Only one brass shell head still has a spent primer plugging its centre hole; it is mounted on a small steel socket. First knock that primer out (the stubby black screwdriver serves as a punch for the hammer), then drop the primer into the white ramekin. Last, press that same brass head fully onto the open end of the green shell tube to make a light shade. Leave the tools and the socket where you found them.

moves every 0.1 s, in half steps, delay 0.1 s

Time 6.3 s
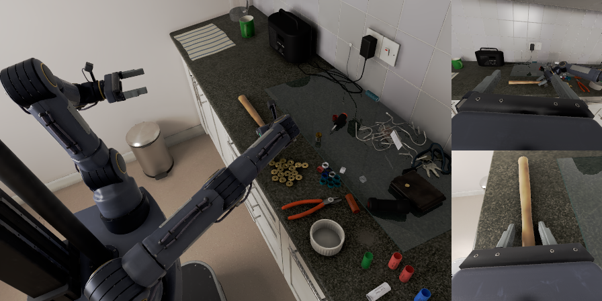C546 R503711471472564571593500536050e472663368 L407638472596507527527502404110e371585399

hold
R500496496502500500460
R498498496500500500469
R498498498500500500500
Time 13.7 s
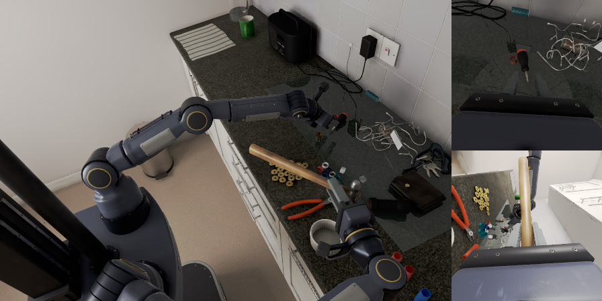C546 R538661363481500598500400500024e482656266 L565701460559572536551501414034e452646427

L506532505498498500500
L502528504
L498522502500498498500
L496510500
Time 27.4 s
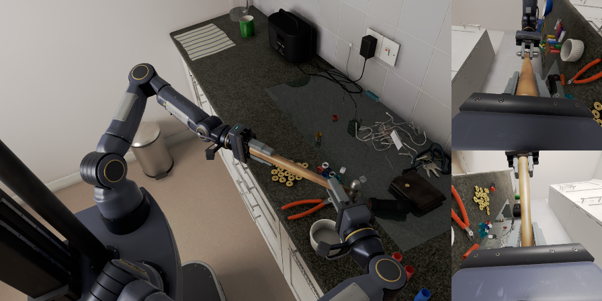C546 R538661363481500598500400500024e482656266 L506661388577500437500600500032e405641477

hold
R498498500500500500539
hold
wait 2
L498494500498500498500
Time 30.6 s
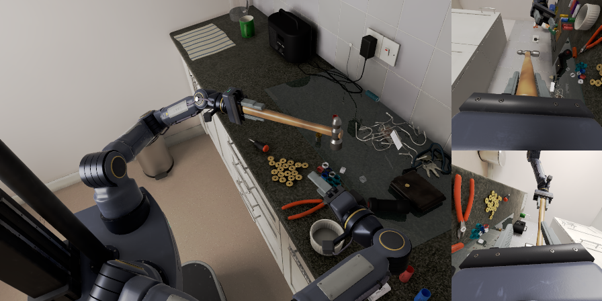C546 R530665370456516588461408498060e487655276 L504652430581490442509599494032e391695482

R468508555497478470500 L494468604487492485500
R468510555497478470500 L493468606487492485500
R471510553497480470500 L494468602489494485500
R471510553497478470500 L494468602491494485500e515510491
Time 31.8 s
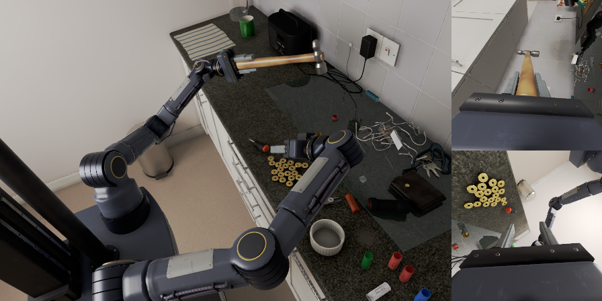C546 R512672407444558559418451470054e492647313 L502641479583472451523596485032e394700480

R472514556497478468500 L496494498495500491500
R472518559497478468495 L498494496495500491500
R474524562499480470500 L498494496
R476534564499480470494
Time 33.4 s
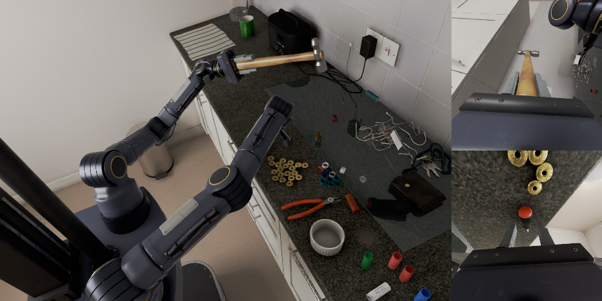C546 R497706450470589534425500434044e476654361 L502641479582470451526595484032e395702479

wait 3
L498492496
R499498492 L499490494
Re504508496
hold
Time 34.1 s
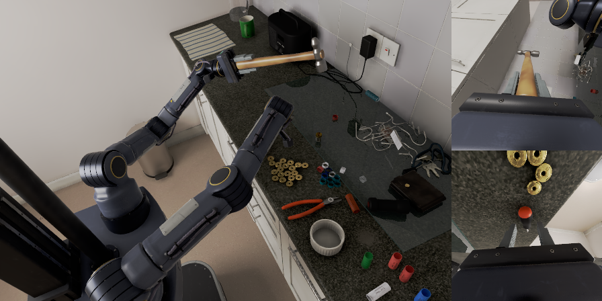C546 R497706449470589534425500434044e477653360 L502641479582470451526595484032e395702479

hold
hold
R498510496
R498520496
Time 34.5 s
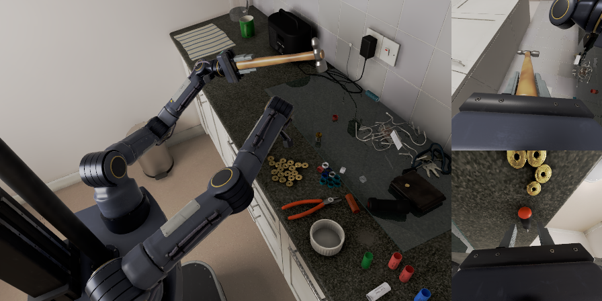C546 R497706449470589534425500434044e477654360 L502641479582470451526595484032e395702479

R498526496
R496520496
R496512498
hold
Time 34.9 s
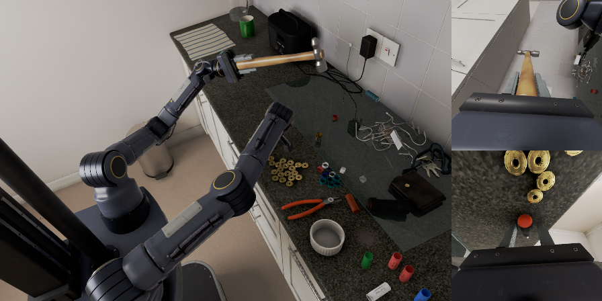C546 R497711449470589534425500434044e478656359 L502641479582470451526595484032e395702479

hold
R498498496500500500460
R498498496500500500460
R498498496500500500460
hold
R496498496500500498462
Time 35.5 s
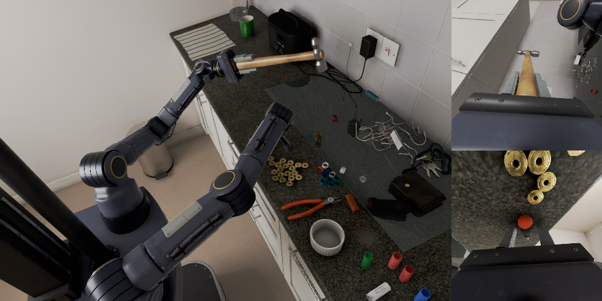C546 R497712449470589534425500434038e478657360 L502641478582470451526595484032e395702479

hold
hold
hold
hold
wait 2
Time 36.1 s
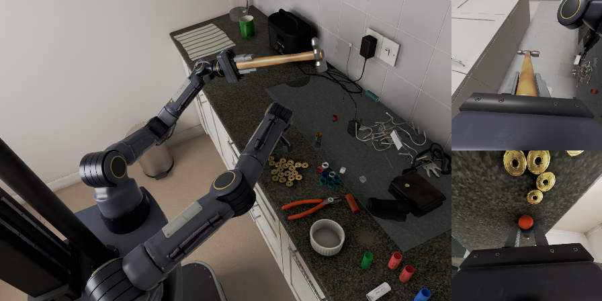C546 R497712449471589534425500434028e478656359 L502641479582470451526595484032e395702479

hold
R498494498
R498476498
R500452498
R504432496501496494500
R510428497499488486500
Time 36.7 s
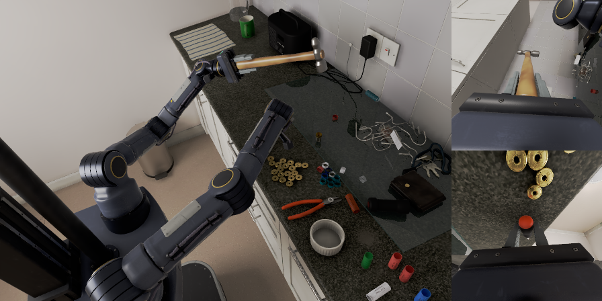C546 R498707449471590534425500434028e477654360 L502641479582470451526595484032e395702479

R519448496500482478500
R521472494501478474500
R525484494501476472500
R525486494501476470500
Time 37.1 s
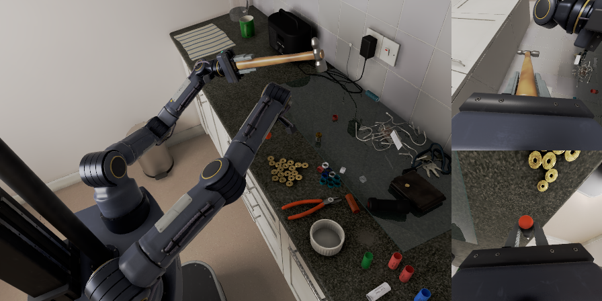C546 R502696449480593531434511425028e473649364 L502641479582470451526595484032e395702479

R523486494501476470500
R525484494501476472500
R524484496501476472500
R524484496501476470500
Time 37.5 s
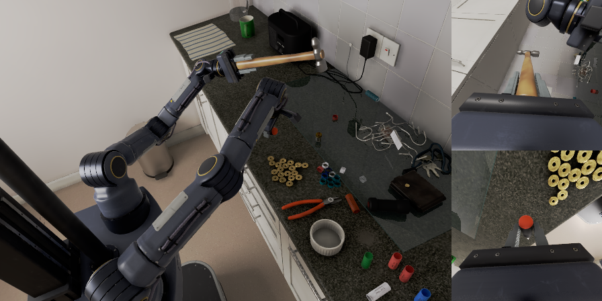C546 R507693449495596529453523415028e471645364 L502641478582470451526595484032e395702479

R524482496501476470500
R524484496501476472500
R524482496501476472500
R524482496503476470500
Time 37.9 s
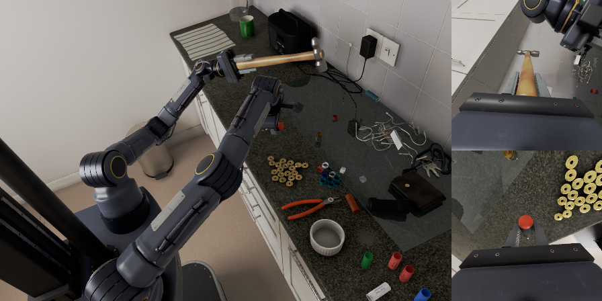C546 R513690449511595530476531408028e472641361 L502641478582470451526595484032e395702479

R524482496503476470500e512486479
R524482498501476472500e510494485
R524482498501476472500
R524482498501476472500 L498496496
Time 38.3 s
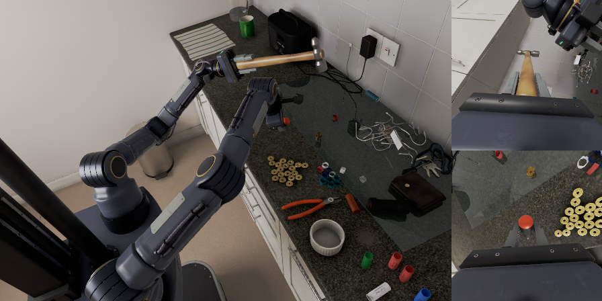C546 R519687449526591534501535406028e474637356 L502641478582470451526595484032e395702479

R524480498501476470500 L498510496500500500500
R524480498501476470500 L498526496503500506500
R526484499501476470500 L498540498507500511500
R532486499503476472500 L498546496509500511500
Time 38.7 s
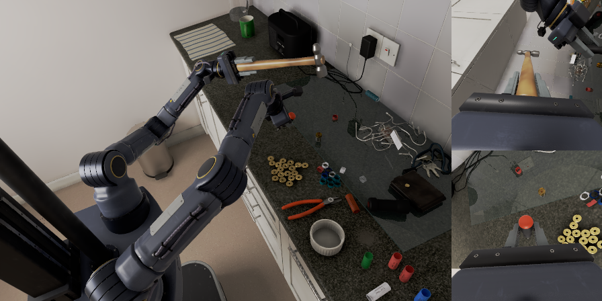C546 R525683449538583540525532409028e475634352 L502644478583475451521597486032e393701479

R538490500503476472500 L498540496505500509500
R544492498501476470500 L498532496504500504500
R544494498501476470500 L498514496500500498500
R546494499501476472500
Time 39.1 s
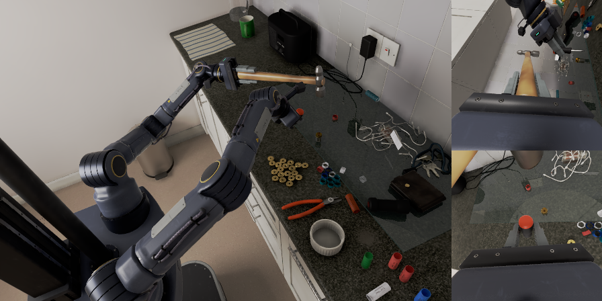C546 R533681450547574548548524416028e477633348 L502654478585488449511599494032e390700480

R544496498501476472500
R544494500503476470500
R542494500503476472500
R540496498501478474500
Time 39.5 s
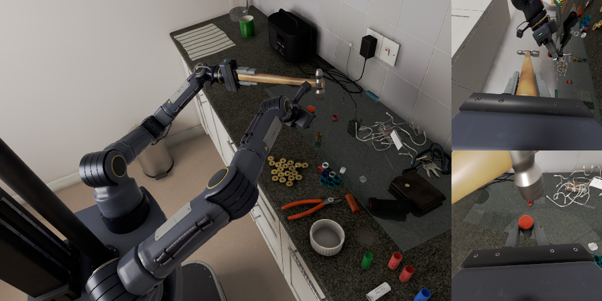C546 R544681450552563558567512426028e481637345 L502655478585488449510599494032e389701480

R530502497500484478500
R522508496502488484500
R510520499501492492500
R504528498
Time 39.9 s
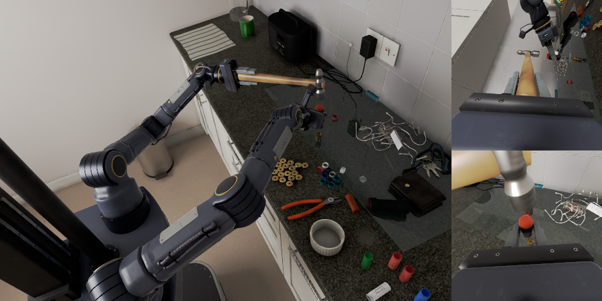C546 R551681451554554565577501436028e484641343 L502655478585488449510599494032e389701480

R498518498
hold
hold
hold
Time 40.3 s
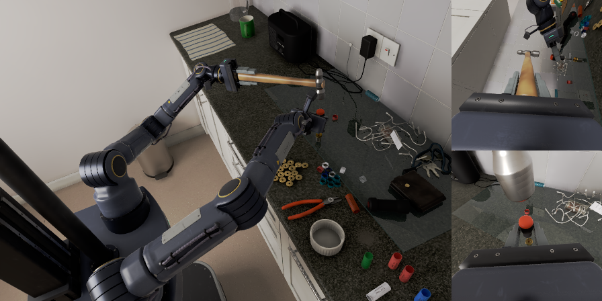C546 R552686451553553566578500437028e484644343 L502655478585488449510599494032e389701480

R498502496 L504498500498500496500
R499508494 L508500505498500498500
R499512494502500500500
R497510494
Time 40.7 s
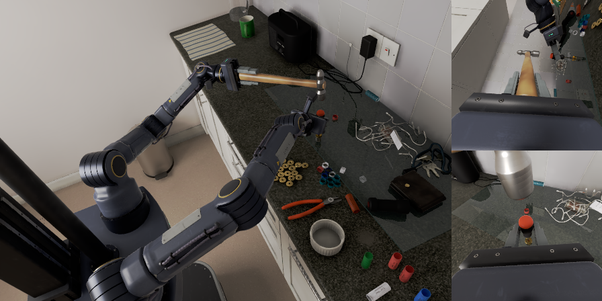C546 R552687451553553566578500437028e484644343 L503656479586490449509599495032e390700481

R496504496e504514496
Re504514498 L498494498
hold
hold
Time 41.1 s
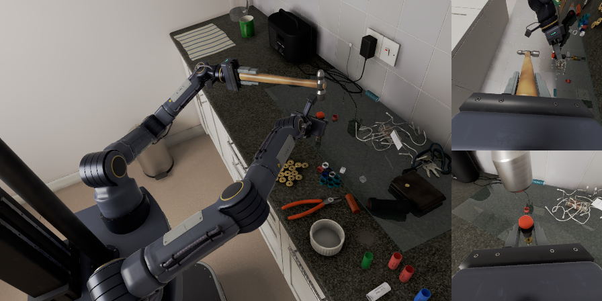C546 R552688450553553566578501437028e485645342 L503656480586490449509599494032e390700481

R498498496
R498500496
R498502496
R498504496
R498498498 L498496498
hold
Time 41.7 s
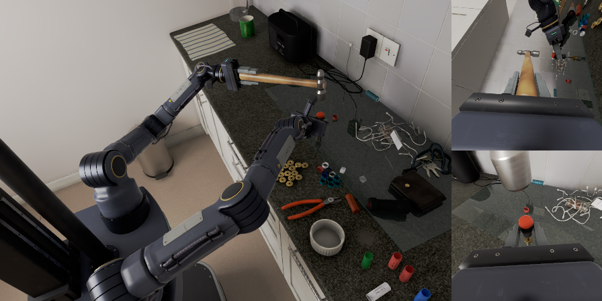C546 R552688450553553566578501437028e485645342 L503656479586490449509599494032e390700481

hold
L498494496
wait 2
R498498496 L498458496491500485500
R498500496 L498422496486500475500
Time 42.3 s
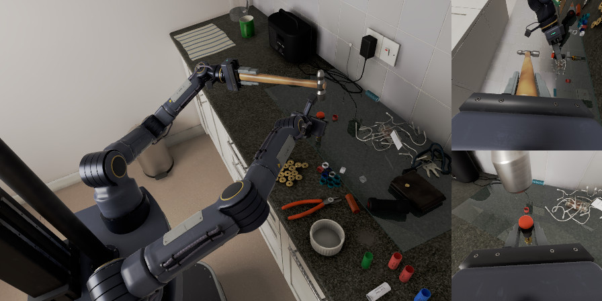C546 R552688450553553566578500437028e485645342 L503656480585489449509599494032e390700480

L498412496485500470500
L498424496484500474500
L498454496489500485500
L498504496500500498500
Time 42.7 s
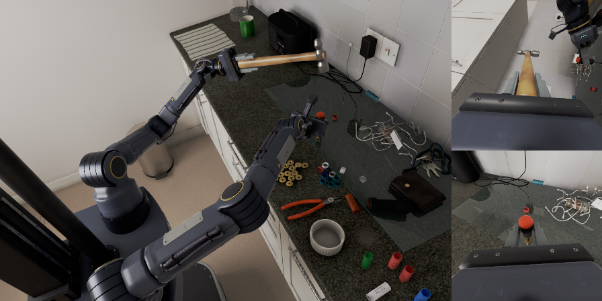C546 R552688450553553566578501437028e485645342 L503639479582470451525596485032e396700479

L500642498522500536500
L496752500540500566500e428496519
L492698503531500553500e448490515
R498496498 L494556497509502513500e492500501
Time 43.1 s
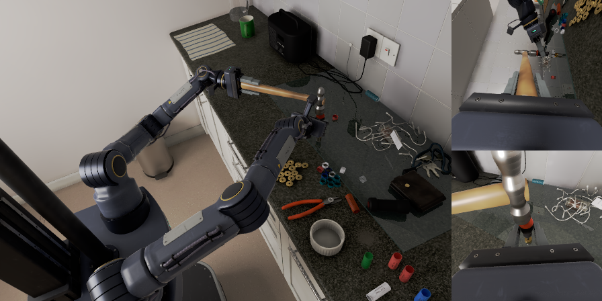C546 R552689450553554566578500437028e485645342 L503671480586503449498600502036e387699481

L503454494496502498500e515478508
L505376490488500477500e533474507
L501390492493500485500e528476505
L497430494497500492500
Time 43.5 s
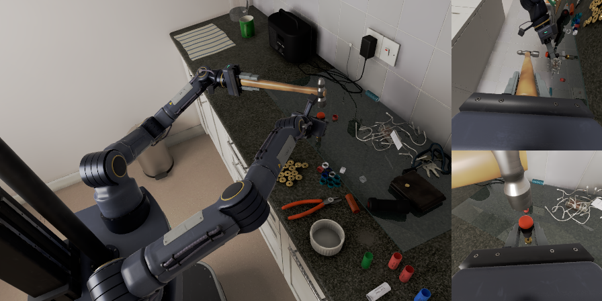C546 R552689450553553566578501437028e485645342 L503659479585489449509599495032e389702480

L498472498
hold
L498494498495500493500
L496494498493500489500
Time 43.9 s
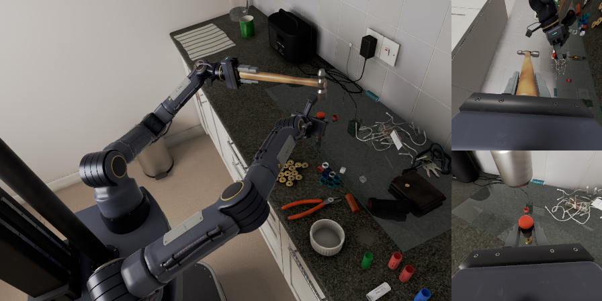C546 R552689450553553566578501437028e485645342 L503654479586491449508600496032e391698481

hold
hold
R496492496 L500476496493500489500
R496486498 L500460496490502483500
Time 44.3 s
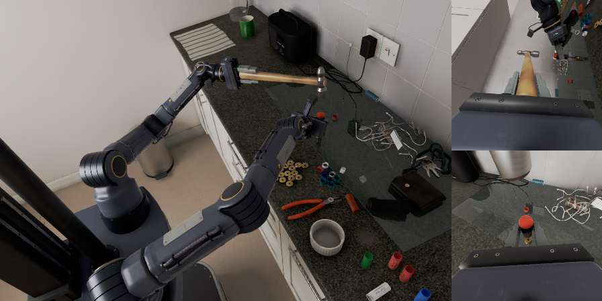C546 R552689450553553566578501437028e485645342 L503654480585488449510599494032e391700481

R496470498 L497446494488502479500
R496458498 L493442491488500479500
R486462495499506506500 L493448491490498483500
R474476495501512514500 L493460491491500485500
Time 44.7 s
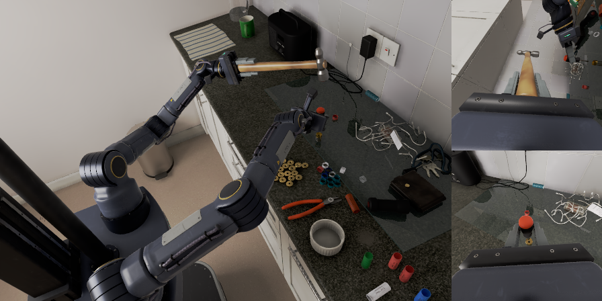C546 R551682450553553566577501437028e485643341 L503644479583475450521597487032e394701479

R462490496500518522500 L495476493
R454500495499522526500
R450500495499524528500
R450502493499524530500
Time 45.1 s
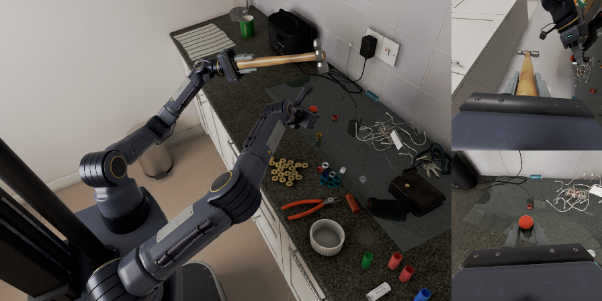C546 R543681450552562558566513426028e482637343 L502640478582472451524596486032e395701479

R452500495499524530500
R452500495499524528500
R450502495499524528500
R452504493499524528500
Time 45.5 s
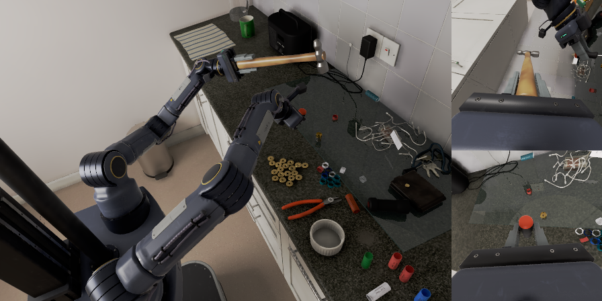C546 R533681449547574549547525416028e478633347 L502640478582472451524596486032e395701479

R458506494499524528500
R462508496499522528500
R468512495499522528500
R472514495499524530500
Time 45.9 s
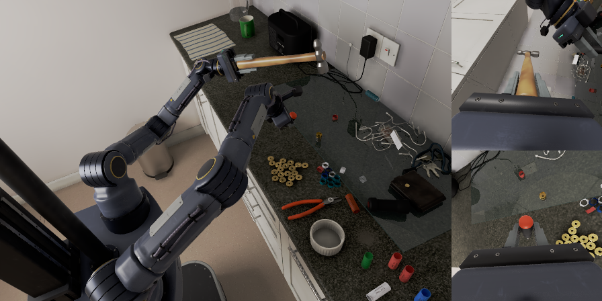C546 R524683449538583541526533409028e475632350 L502640478582472451524596486032e395701479

R472512495499524530500
R472514495499524528500
R472514495499524526500
R472514495499524528500
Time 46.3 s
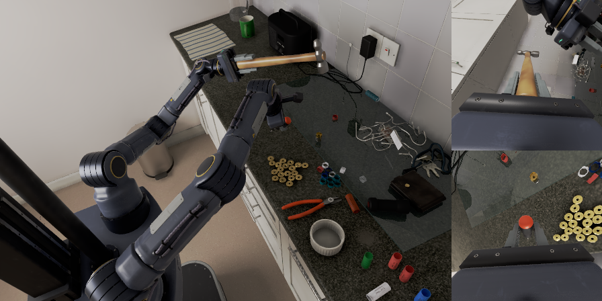C546 R519687448526590534501535406028e474635355 L502640478582472451524596486032e395701479

R472512495499524528500
R472512495499524530500
R472512497499522528500
R472514497499522528500
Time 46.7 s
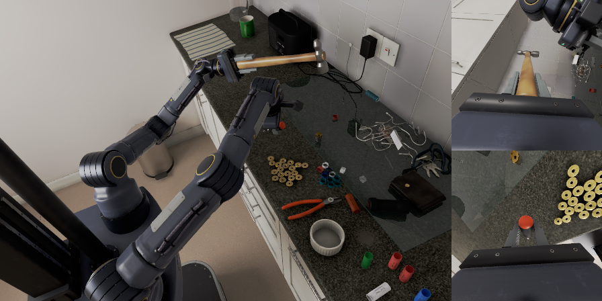C546 R513690448511595530477532408028e473639359 L502640478582472451524596486032e395701479

R472512497499524528500
R472512497501524528500
R470512495501524528500
R472512495499522528500
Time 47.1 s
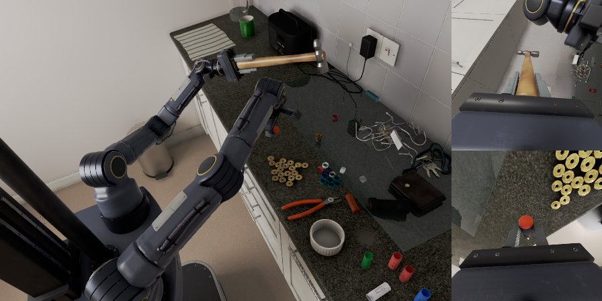C546 R507693449496595529454525414028e472644362 L502640478582472451524596486032e395701479

R472510497499524528500
R470510497499524528500
R472512495499522528500
R472514497499522528500
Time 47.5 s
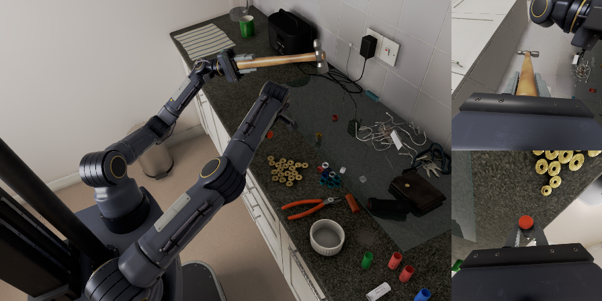C546 R502696449481593531436512424028e473647363 L502640478582472451524596486032e395701479

R476530498500520524500e517532488
R480550498500516518500e521536486
R488554497501508510500
R494548497
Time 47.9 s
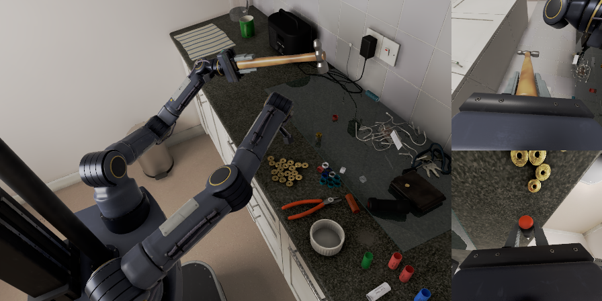C546 R497705449471590533425500434028e476653360 L502641478582472451524596486032e395701479

R498532496
R498522496
hold
R498502496
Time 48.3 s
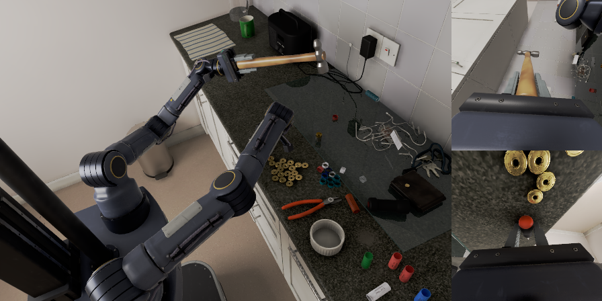C546 R497712449470589534425500434028e478656359 L502640478582472451524596486032e395701479

hold
hold
R498500496500500500516
hold
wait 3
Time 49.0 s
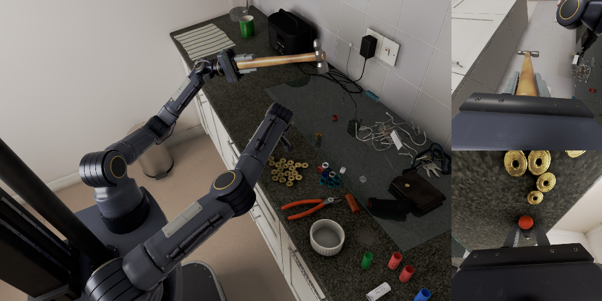C546 R497712449470589534425500434040e478657359 L502640478582472451524596486032e395701479

hold
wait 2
R498478498
R498460498
R498448500
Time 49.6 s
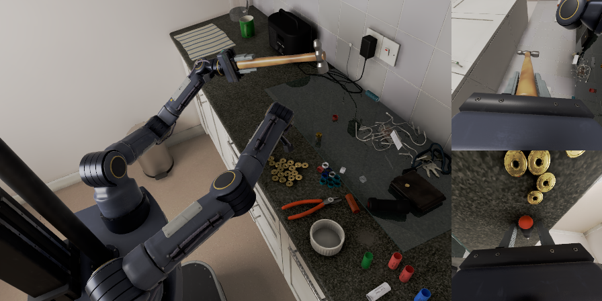C546 R497710449470589534425500434044e478656359 L502641478582472451524596486032e395701479

R499440494500502500500
R503432474501506508500
R511426451502512516503
R519426430504518522500
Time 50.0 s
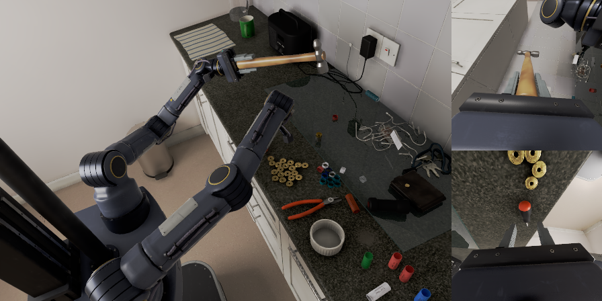C546 R498698447469589534424499435044e477650358 L502640478582472451524596486032e395701479

R520432420503520528505
R523438416503520530500
R522444418503522530500e534498423 L498494498497500494500
R524450420503522532500e527504426
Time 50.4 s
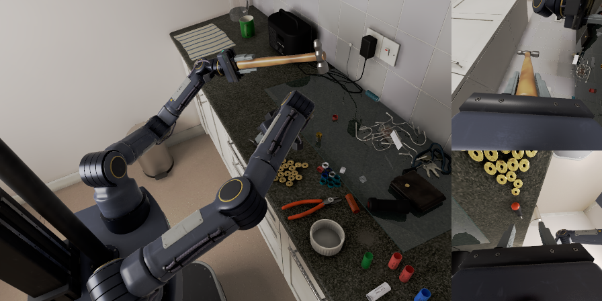C546 R503684432458581542417485446049e485643341 L502640478582472451524596486032e395701479

R523460426503522532500e521506432
R521470432503522530500
R523476434503522530503
R522482438503520530500
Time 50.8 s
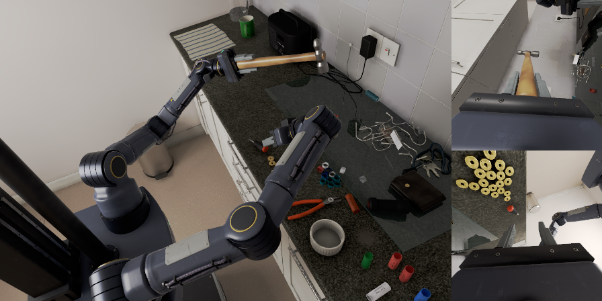C546 R508675416449569551415466461049e490644324 L502640478582472451524596485032e395701479

R522486440503522532500 L499496494
R522488440505522533500 L499500474498502496500
R524486438505522531500 L499506448500502498500
R524486440503522530500 L500510422502504500500
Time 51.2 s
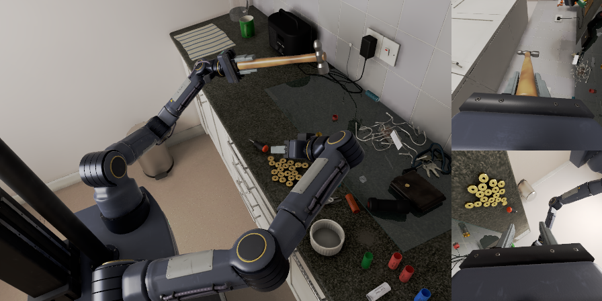C546 R513672403444555562419447474052e492647310 L502641476582472451524596486032e395701479

R524486440503522530500 L501516406502506500500
R524488440503522530500 L502518396502508502500
R526488442503522530500 L501520392504508502500e491494505
R526488442503520530500 L501520392504508502500e493488507
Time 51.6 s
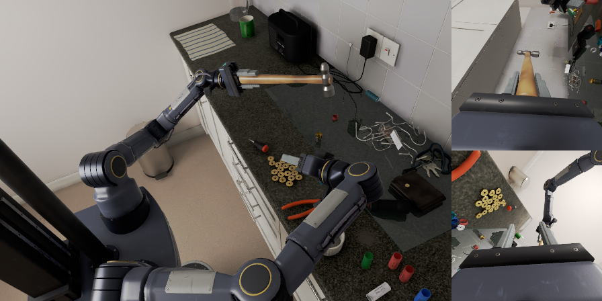C546 R519669390444540573430430485052e492650296 L503646457582478448519598488032e392704478

R524488442503520530500 L501520394502506502500e504492502
R526488440505522531500 L501520390504506502500e512488501
R526486442505522531500 L499520391504508502500e518480504
R526486442503522530500 L501520390504508502500e523466506
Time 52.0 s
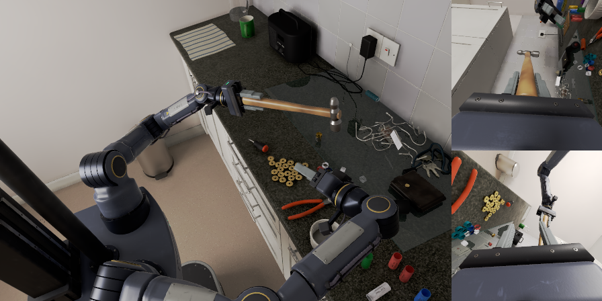C546 R525667378449526582447416493052e490653285 L504651434581485444513599493032e390698481

R528488442503522530503 L501520392502508502500e527456507
R528488441503522530500 L501520392502506504500e535426508
R526488442503520528500 L503520394504506504500e537382508
R523488448503520526500e483512464 L499516405504508502500e539332496
